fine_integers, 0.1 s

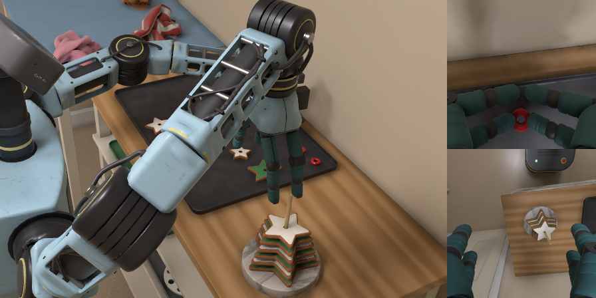R 399 -258 370, 0 0 -100, 0 100 0, 112, tips 19 -66 131, 19 66 131, -19 66 131, -19 -66 131. L 745 252 29, 55 -2 -84, -3 -100 0, 4, tips 19 11 107, 19 -10 107, -19 -14 109, -19 14 109. Base. Camera 73 -852 912, 31 73 -61, 93 -37 4
39889,-25782,36962,12,-31389,-15,11170,1860,-6585,13116,1857,6570,13121,-1857,6570,13121,-1857,-6569,13122,74549,25173,2896,30006,-472,8918,444,1859,1089,10714,1857,-975,10650,-1857,-1420,10895,-1857,1406,10880,0,0,0

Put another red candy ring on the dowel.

39862,-25790,36971,12,-31391,-21,11170,1860,-6583,13117,1857,6567,13123,-1857,6567,13123,-1857,-6567,13123,72843,21819,6825,29949,-1029,8789,176,1859,992,10615,1857,-772,10549,-1857,-767,10542,-1857,784,10535,2,-6,0
